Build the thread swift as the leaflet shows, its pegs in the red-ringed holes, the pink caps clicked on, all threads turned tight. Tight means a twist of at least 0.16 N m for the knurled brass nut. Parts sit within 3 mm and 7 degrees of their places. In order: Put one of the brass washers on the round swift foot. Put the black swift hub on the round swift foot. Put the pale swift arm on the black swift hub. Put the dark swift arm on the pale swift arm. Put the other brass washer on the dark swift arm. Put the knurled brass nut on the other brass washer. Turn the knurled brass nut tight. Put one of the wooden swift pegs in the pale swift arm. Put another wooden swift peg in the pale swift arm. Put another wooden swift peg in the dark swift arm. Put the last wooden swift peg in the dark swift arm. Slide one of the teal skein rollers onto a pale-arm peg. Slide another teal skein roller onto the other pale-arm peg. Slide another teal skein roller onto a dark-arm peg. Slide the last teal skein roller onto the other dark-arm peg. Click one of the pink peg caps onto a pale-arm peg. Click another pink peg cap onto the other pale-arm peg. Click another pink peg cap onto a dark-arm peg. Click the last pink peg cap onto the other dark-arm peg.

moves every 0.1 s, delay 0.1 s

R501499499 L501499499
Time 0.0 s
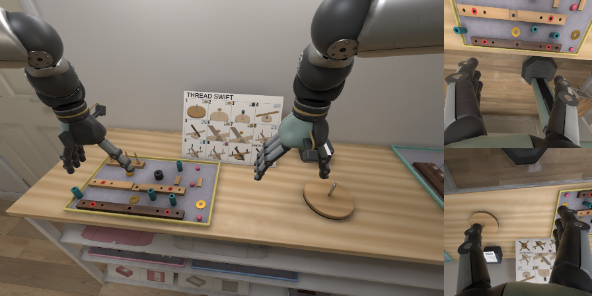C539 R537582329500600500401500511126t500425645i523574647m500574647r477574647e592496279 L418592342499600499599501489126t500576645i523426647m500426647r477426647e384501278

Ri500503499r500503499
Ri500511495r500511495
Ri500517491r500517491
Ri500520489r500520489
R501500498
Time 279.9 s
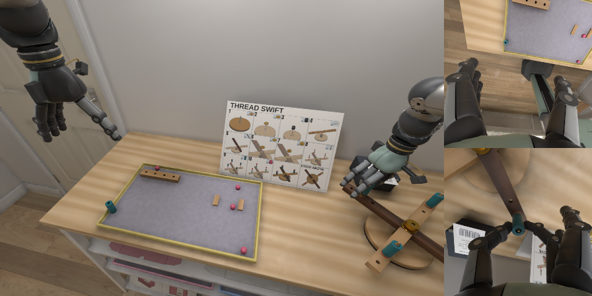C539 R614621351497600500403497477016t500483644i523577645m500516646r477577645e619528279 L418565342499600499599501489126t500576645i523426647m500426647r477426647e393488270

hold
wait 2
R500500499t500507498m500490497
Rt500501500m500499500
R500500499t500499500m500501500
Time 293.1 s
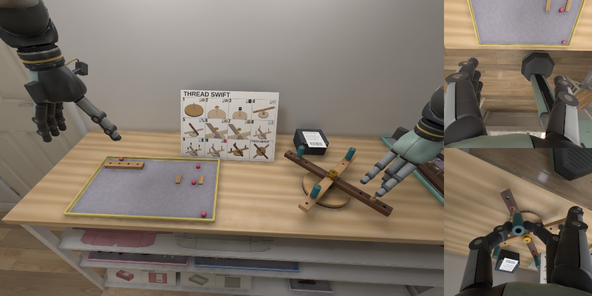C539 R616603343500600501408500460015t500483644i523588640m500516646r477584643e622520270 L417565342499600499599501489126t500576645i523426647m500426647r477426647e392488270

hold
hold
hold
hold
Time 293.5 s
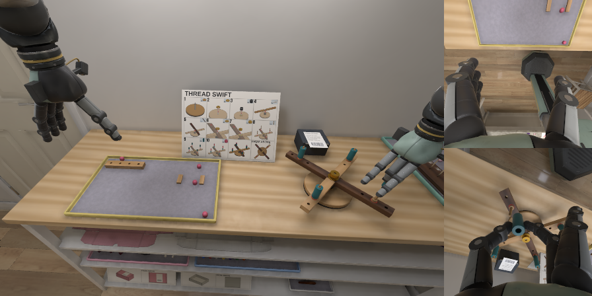C539 R617603343500600500408500460015t500483644i523588640m500516646r477584643e624520269 L418565342500600499599500489126t500576645i523426647m500426647r477426647e394488270

hold
hold
R503502504500500501500
R508505508499501502500
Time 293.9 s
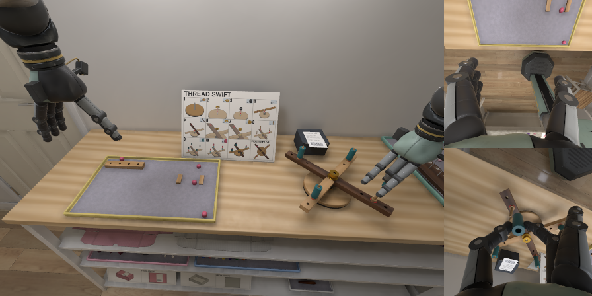C539 R617603343500600501408500460015t500483644i523588640m500516646r477584643e623520269 L418565342499600499599501489126t500576645i523426647m500426647r477426647e394488270

R509506508
R507506507
R503506503500500501500
R500505500
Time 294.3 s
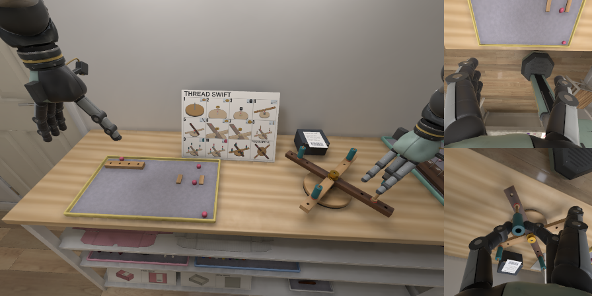C539 R620606347498600499408498461015t500483644i523588640m500516646r477584643e621521273 L418565342499600499599501489126t500576645i523426647m500426647r477426647e394488270

hold
R500500498
hold
R499499499
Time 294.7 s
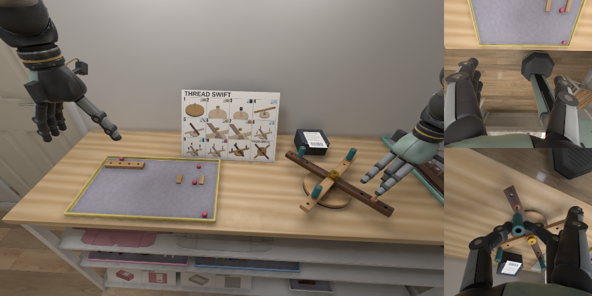C539 R620608347497600499408497461015t500483644i523588640m500516646r477584643e621522274 L418565342499600499599501489126t500576645i523426647m500426647r477426647e394488270

hold
hold
hold
R499499499
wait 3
R500500497501500500500
R501502496502501500500
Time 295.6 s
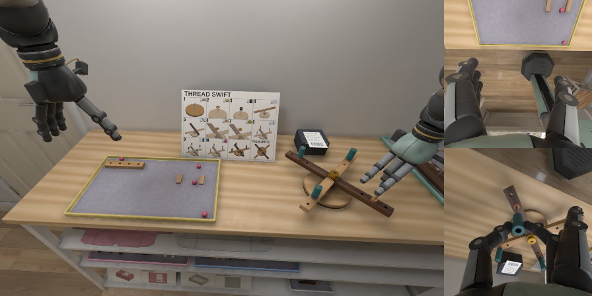C539 R620608347497600499408497461015t500483644i523588640m500516646r477584643e621522274 L418565342499600499599501489126t500576645i523426647m500426647r477426647e394488270

R500505497
R500508498
R500508499
R500506499
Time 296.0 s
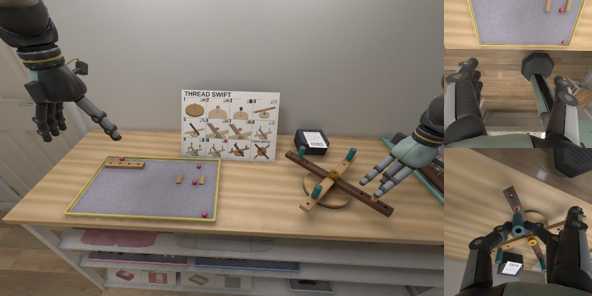C539 R620610346497600501408498462015t500483644i523588640m500516646r477584643e623524272 L418565342499600499599501489126t500576645i523426647m500426647r477426647e394488270

R499503499
hold
hold
hold
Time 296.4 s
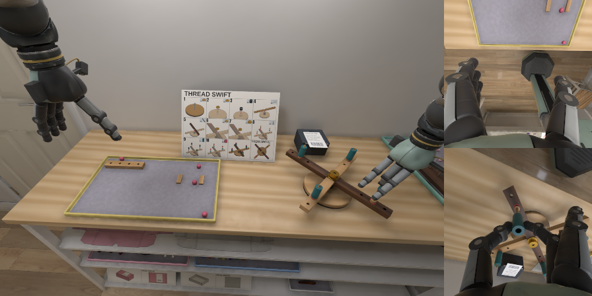C539 R620612346497600501408498462015t500483644i523588640m500516646r477584643e624525272 L418565342499600499599501489126t500576645i523426647m500426647r477426647e394488270

R500497499
R500495499
R499494499
R499494499
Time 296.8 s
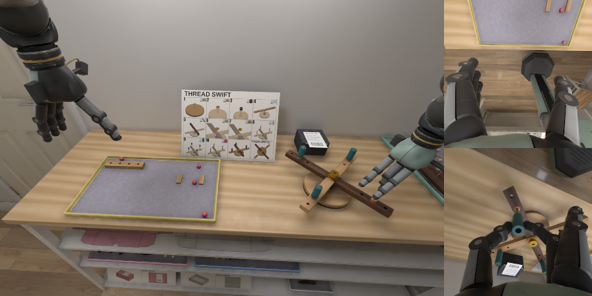C539 R620611346497600501408498462015t500483644i523588640m500516646r477584643e623524272 L418565342499600499599501489126t500576645i523426647m500426647r477426647e394488270

hold
hold
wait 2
R500500499
R500502499
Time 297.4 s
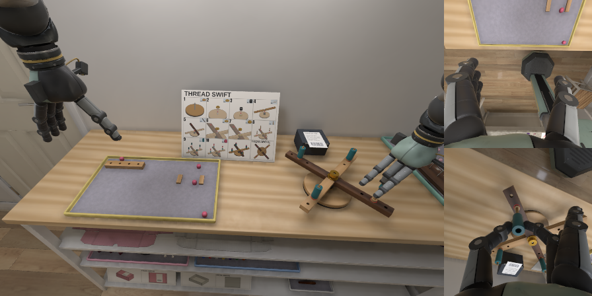C539 R620610346497600501408498462015t500483644i523588640m500516646r477584643e623524272 L418565342499600499599501489126t500576645i523426647m500426647r477426647e394488270

R500504499
R500504499
R499503498
R499502498
